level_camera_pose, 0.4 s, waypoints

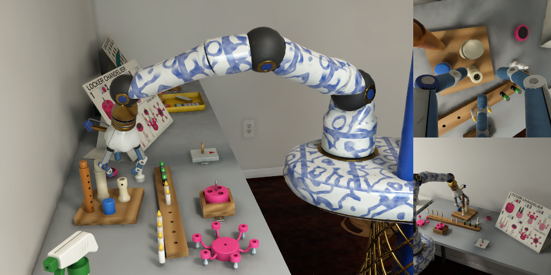R -247 500 1077, -20 92 33, 65 -13 75, 56, tips 0 -36 146, 31 18 147, -31 18 147. Camera 623, -1 37 93, 100 3 0
R438625519480592533565487575056t500500500i500500500m500500500

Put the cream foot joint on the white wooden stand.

R438627519479592533564487575049t500505500i496497500m504497500
